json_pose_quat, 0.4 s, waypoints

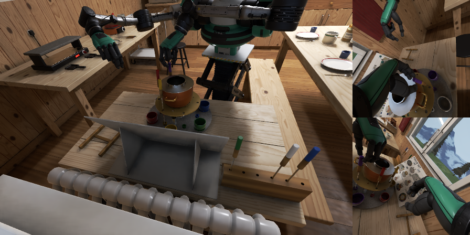R 657 -229 994, 6 24 -97, 26 93 25, 22, tips 15 28 124, 23 65 126, 6 65 125, -10 41 66, -22 39 59. L 475 -91 956, 1 1 -100, -86 50 -1, 20, tips 15 -29 125, 23 -64 126, 7 -64 126, -10 -40 66, -21 -39 60. Base. Camera 1034 368 1261, -58 -47 -67, -58 81 -7
{"right": {"position": [0.657, -0.229, 0.994], "rotation": [0.013, 0.132, 0.983, 0.126], "gripper": 0.022, "thumb": [0.015, 0.028, 0.124], "index": [0.023, 0.065, 0.126], "middle": [0.006, 0.065, 0.125], "ring": [-0.010, 0.041, 0.066], "little": [-0.022, 0.039, 0.059]}, "left": {"position": [0.475, -0.091, 0.956], "rotation": [0.007, -0.499, 0.867, 0.001], "gripper": 0.020, "thumb": [0.015, -0.029, 0.125], "index": [0.023, -0.064, 0.126], "middle": [0.007, -0.064, 0.126], "ring": [-0.010, -0.040, 0.066], "little": [-0.021, -0.039, 0.060]}, "base": [0.000, 0.000, 0.000]}

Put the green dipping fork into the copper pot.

{"right": {"thumb": [0.015, 0.029, 0.125], "little": [-0.021, 0.039, 0.060]}, "left": {"position": [0.509, -0.037, 0.994], "rotation": [0.006, -0.537, 0.844, 0.002], "gripper": 0.023, "index": [0.024, -0.066, 0.126], "middle": [0.007, -0.065, 0.126], "little": [-0.021, -0.039, 0.059]}}
